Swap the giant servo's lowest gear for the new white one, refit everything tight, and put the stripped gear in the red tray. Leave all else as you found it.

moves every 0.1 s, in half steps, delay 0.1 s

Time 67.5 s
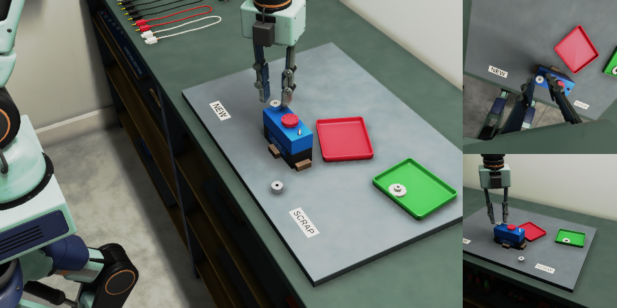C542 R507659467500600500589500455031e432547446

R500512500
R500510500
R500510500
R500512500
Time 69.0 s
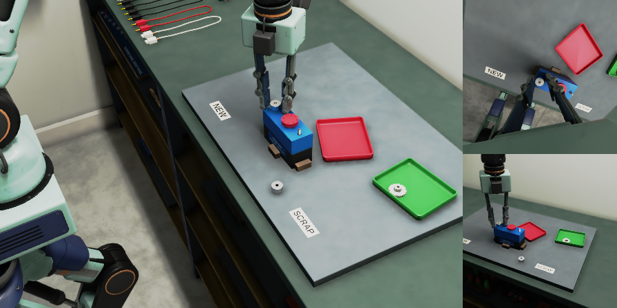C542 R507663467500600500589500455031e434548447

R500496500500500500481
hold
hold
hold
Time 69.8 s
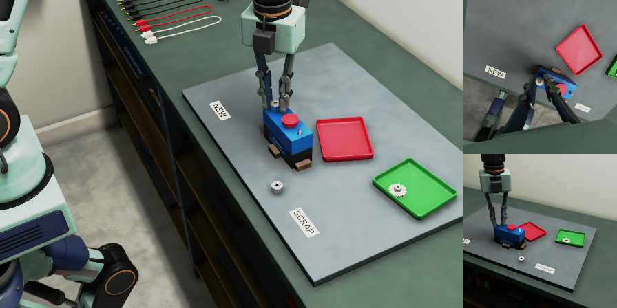C542 R506662467500600500592500460020e434548447

R503500500499390499500
R503500500500388500490
R501500499500384500500
R501500499500386500500
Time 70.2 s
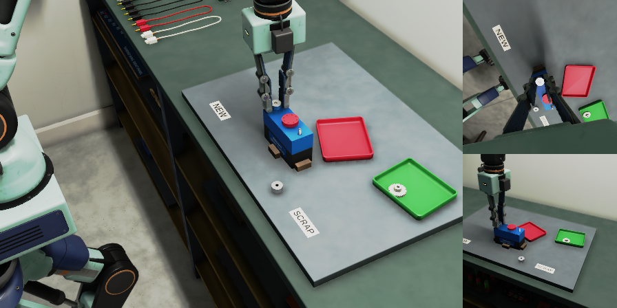C542 R507662467500600500592500539020e435548443

R501500499500386500500
R501498499500388500500
R501498499500386500500
R500500500500386500500
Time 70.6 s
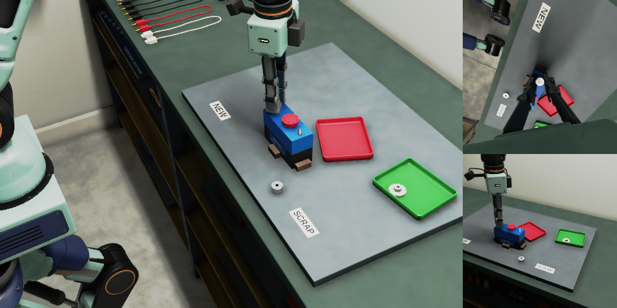C542 R507662467500600500530500595020e437548438

R500500500499388499500
R500498500500388500500e508502472
R500498500500384500500
R501498499500384500500
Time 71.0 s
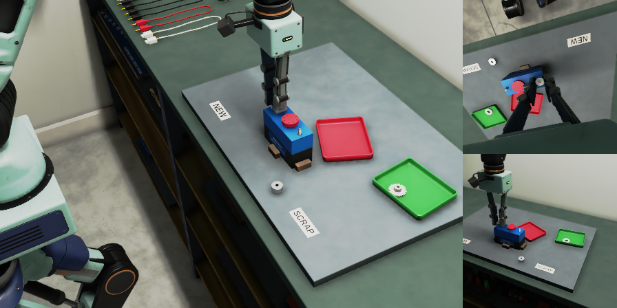C542 R507662467500600500448500585020e439548433

R500498500500388500500
R500498500499386499500
R500498500500386497500
R500498500500386500500
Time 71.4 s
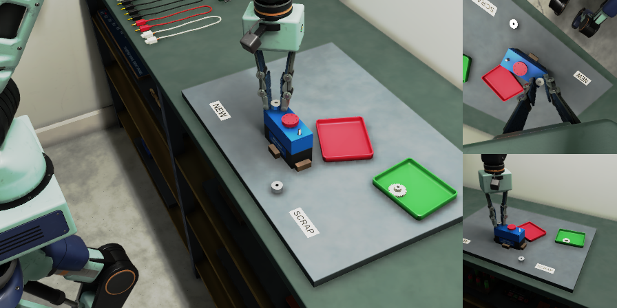C542 R507662467500600500401500516020e441549428

R500498500500386500500
R500498500499394499500
R499498499499426499500
R500498500500460500510
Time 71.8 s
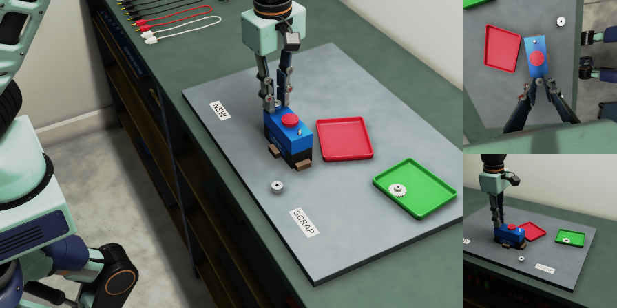C542 R507662467500600500420500440020e443550423

R500500500500484500507
hold
R500500500500500500500
hold
hold
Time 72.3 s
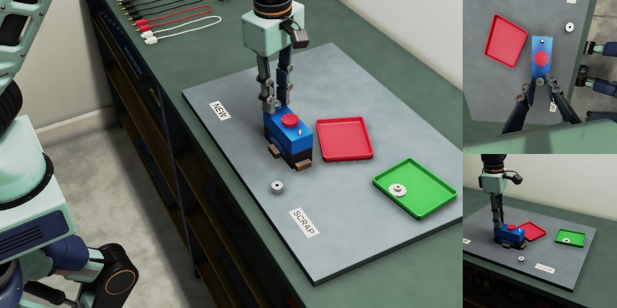C542 R507662467500600500427500431027e444551422

hold
R500500500500548500500e497498506
R500500500500598500500
R499500501500616500500
R499500501501616501500
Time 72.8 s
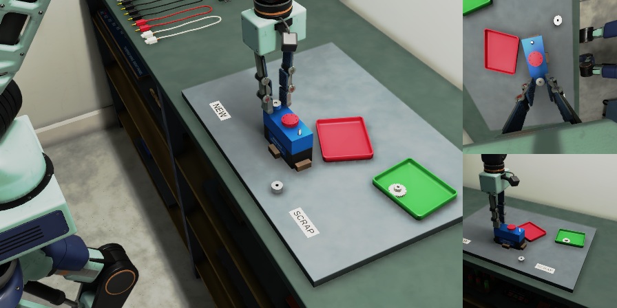C542 R507662467500600500408500461027e443550424

R500500500501614501500
R501500499500616500500
R500500500500616500500
R499500501500616500500
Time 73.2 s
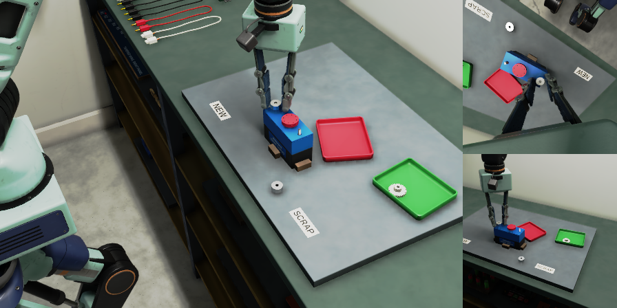C542 R507662467500600500411500546027e440549430

R500500500500614500500
R500500500500616500500
R500500500500616500500
R500500500500616500500
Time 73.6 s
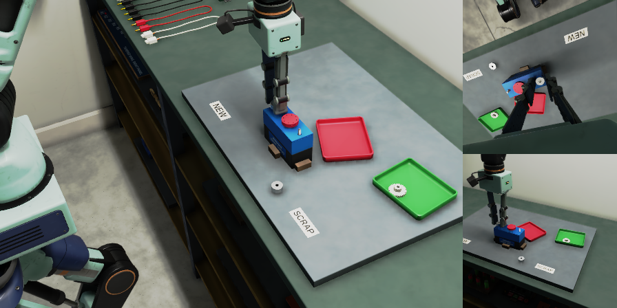C542 R507662467500600500478500597027e438548435

R500500500500616500500
R500500500500614500500e494500514
R500500500500614500500
R500500500501616501500
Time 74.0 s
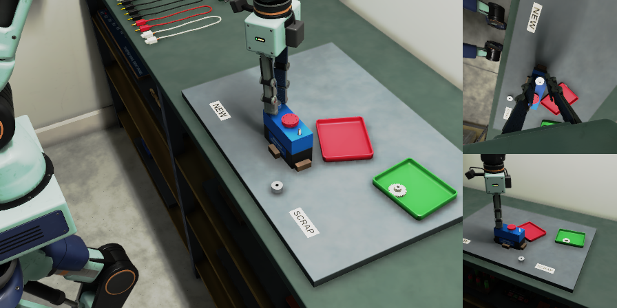C542 R507662467500600500560500580027e436548439

R499500501500618500500
R500502500500614500500
R500502500500614500500
R500500500500608500489
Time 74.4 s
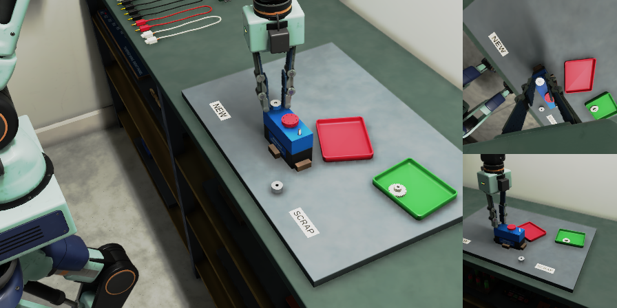C542 R507662467500600500600500505027e434548444

R500500500500568500500
R500500500500524500500
R500500500500504500500
hold
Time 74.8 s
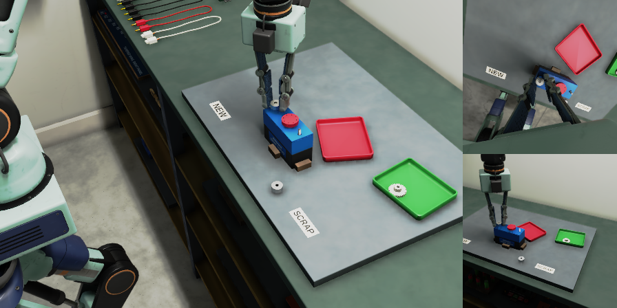C542 R507662467500600500589500454020e433548447

R500500500500498500494
R500500500500490500500
R500500500500452500500
R500500500500410500500
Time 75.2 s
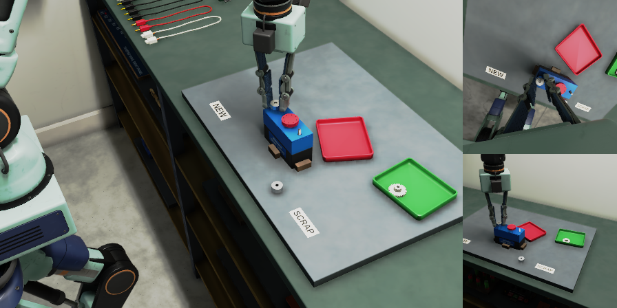C542 R507662467500600500590500457020e433548447

R500500500500390500500
R500500500500386500500
R501500499500384500500
R501500499500386500500
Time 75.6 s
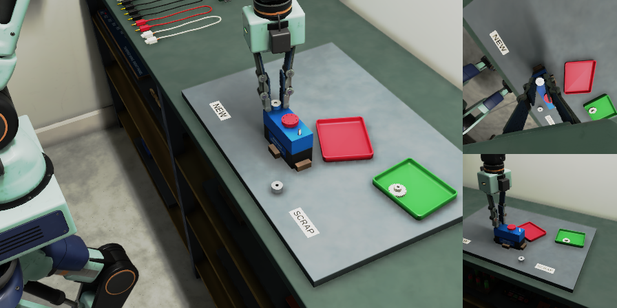C542 R507662467500600500596500529020e435548443

R501500499500388500500
R501500499500386500500
R501500499501384499500e510498470
R501500499501384499500
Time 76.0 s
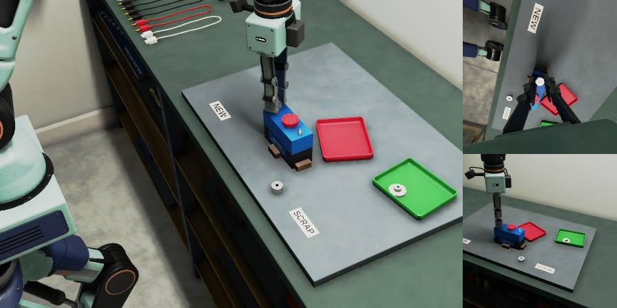C542 R507662467500600500540500591020e437548439

R501500499500386500500
R500500500500386500500
R500500500500386500500
R500500500500386500500
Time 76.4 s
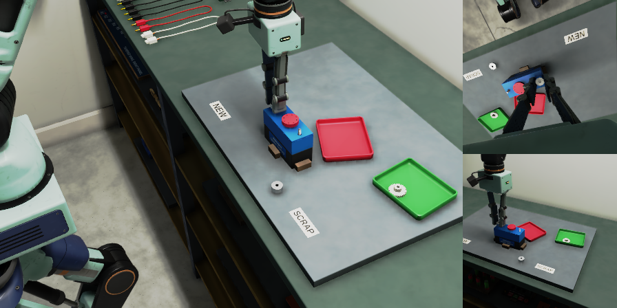C542 R507662467500600500457500590020e439548433

R500500500500384500500
R500498500500386500500
R500498500500388500500
R500498500501388499500e511508469
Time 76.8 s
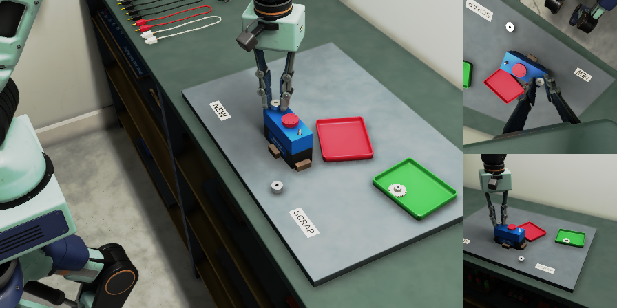C542 R507662467500600500403500525020e441549429

R500498500501388499500
R501498499500392500500
R500500500500422500500
R500500500500458500510
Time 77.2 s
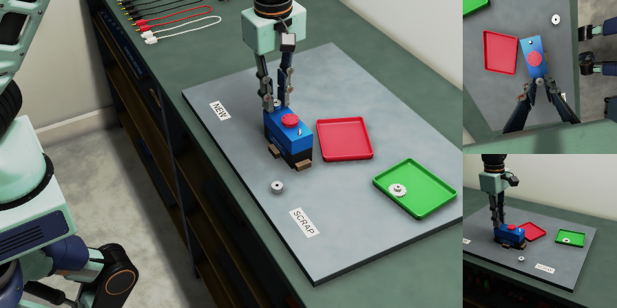C542 R507662467500600500416500446020e443551422

R500500500501484499506
hold
hold
hold
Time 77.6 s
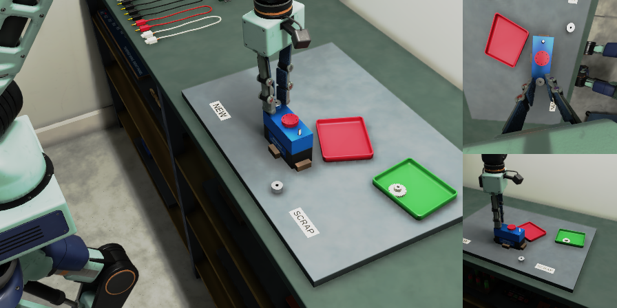C542 R507662467500600501428500430026e444551421

hold
R500500500499550501500
R500500500499598501500
R499500501500614500500
R499500499500618500500
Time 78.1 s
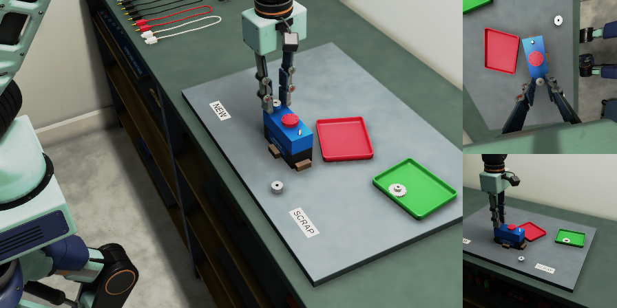C542 R507662467500600500409500459026e443550424

R500500500500616500500
R500500503500614500500
R499500501500616500500
R500500500500616500500
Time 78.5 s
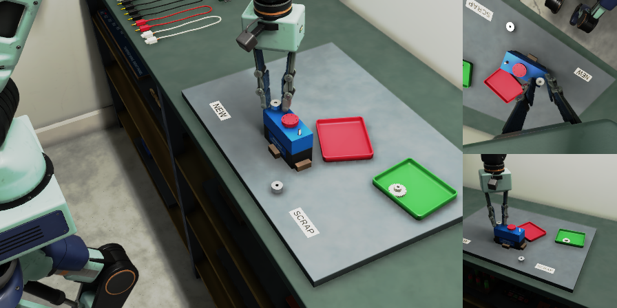C542 R507662467500600500411500545026e440549430

R500500500500616500500
R500500500500614500500e494498517
R500500500500618500500
R500500500500616500500
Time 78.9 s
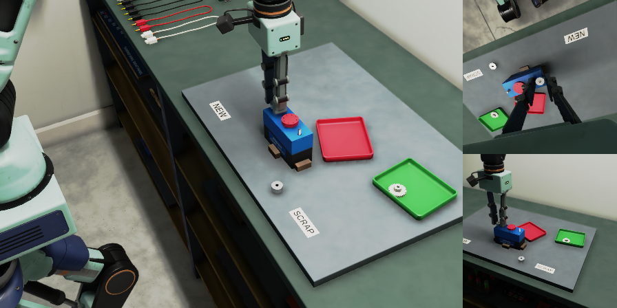C542 R506662467500600500477500597026e438548435

R501500501500618500500
R500500500500616500500
R500500500500616500500
R500500500500616500500
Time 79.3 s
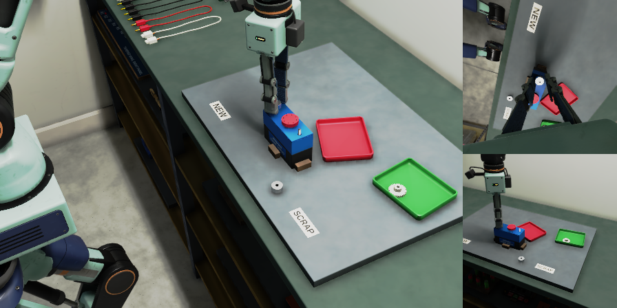C542 R507662467500600500561500580026e436548440

R500500500500614500500
R500500500500616500500
R500500500500618500500
R500500500500610500490
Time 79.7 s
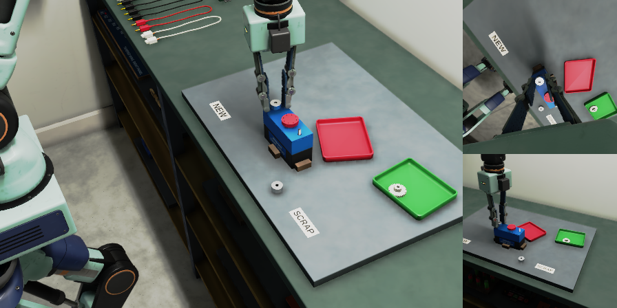C542 R507661467500600500600500506026e434548445

R500500500500568500500
hold
hold
R499500499500492500500
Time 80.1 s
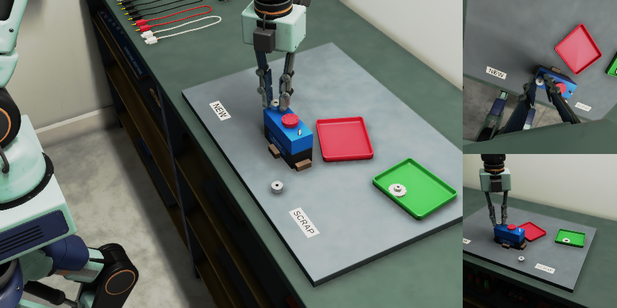C542 R507661467500600500589500454021e433548448

R499500499500452500494
R500500500500410500500
R500500500500392500500e510498473
R500500500500386500500
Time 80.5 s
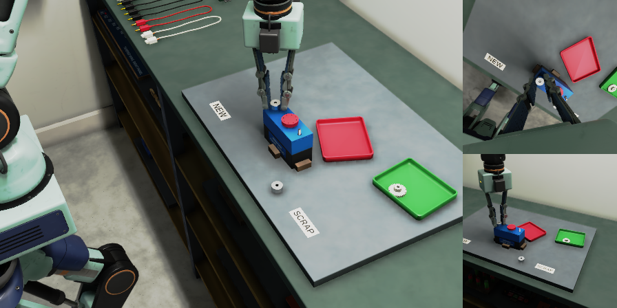C542 R506661467500600500599500487020e434548446

R501500499500386500500
R501500499500386500500
R501500499500388500500
R501500499500384500500
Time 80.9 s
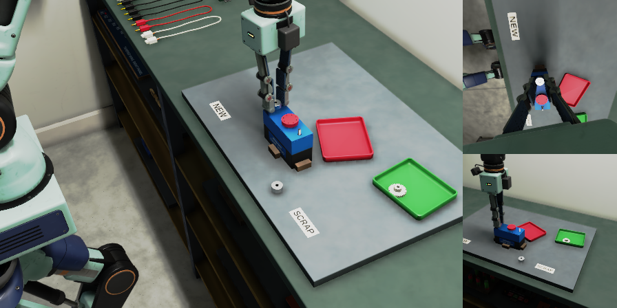C542 R506661467500600500575501566020e436548441

R501500499500386500500
R500500500500386500500
R500500500500386500500
R500500500500386500500
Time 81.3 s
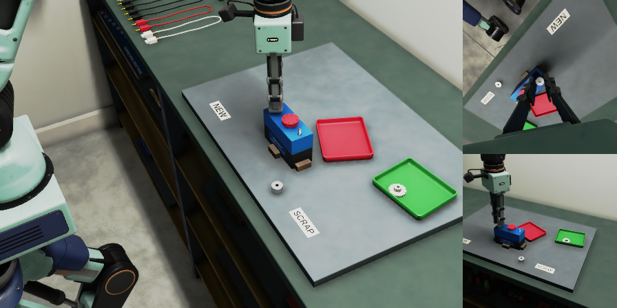C542 R507661467500600500499500600020e437548436

R500500500500388500500
R500500500500388500500e513504470
R500500500500384500500
R500500500500384500500
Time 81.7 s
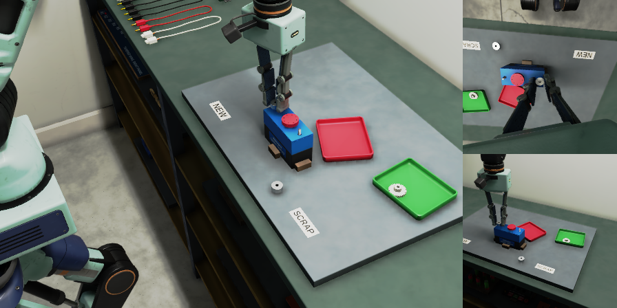C542 R507661467500600500424500565020e440548431

R500500500500384500500
R500500500500384500500
R500500500500388500500
R500498500500394500500
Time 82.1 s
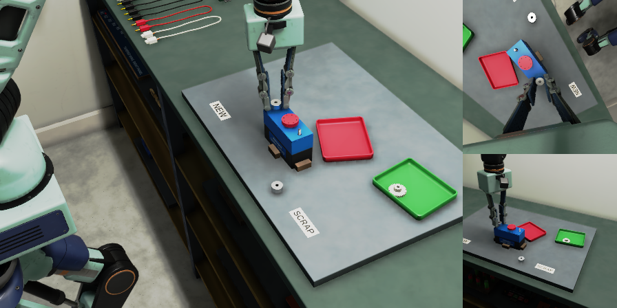C542 R507661467500600500401500483020e442549426

R500498500500426500500
R500500500500460500510
R500500500500484500506
hold
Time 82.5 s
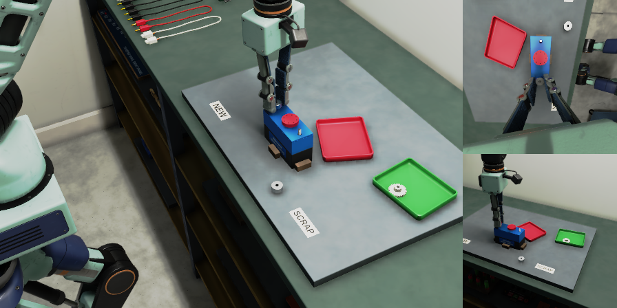C542 R507661467500600500426500432021e444551422

hold
hold
hold
R500500500500548500500
R500500500500598500500
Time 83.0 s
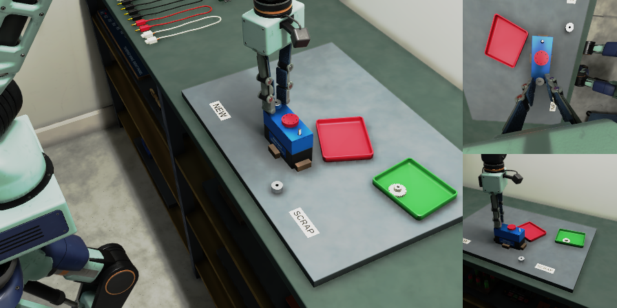C542 R507661467500600500428500431026e444551422

R500500500500614500500
R500500500500614500500
R500500500500616500500
R500500500500614500500
